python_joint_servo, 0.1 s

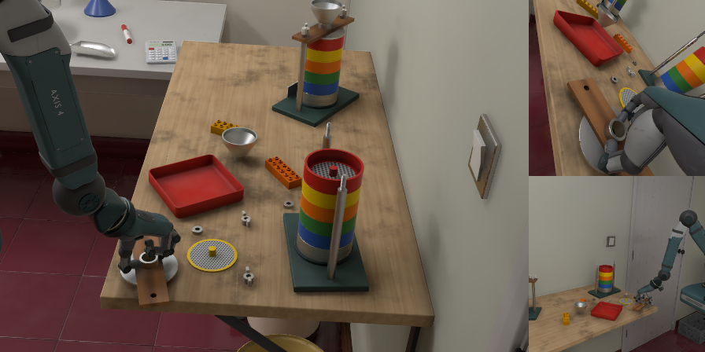R joints -46 29 142 -28 0, 329 301 15, 0 0 -100, 70 72 0, 20, tips 17 22 107, 17 70 108, 6 44 63. Torso joints 665. Base. Camera 654 -562 815, -13 82 -55, 98 19 5
arm.servo_j([-0.804, 0.506, 2.476, -0.486, 0.002])
arm.gripper.move(0.020)
arm.move_thumb(0.017, 0.022, 0.107)
arm.move_index(0.017, 0.070, 0.108)
arm.move_middle(0.006, 0.044, 0.063)
torso.move(0.665)
base.move(0.000, 0.000, 0.000)

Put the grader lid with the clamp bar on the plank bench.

arm.gripper.move(0.029)
arm.move_thumb(0.016, 0.017, 0.107)
arm.move_index(0.016, 0.077, 0.107)
arm.move_middle(0.006, 0.044, 0.070)
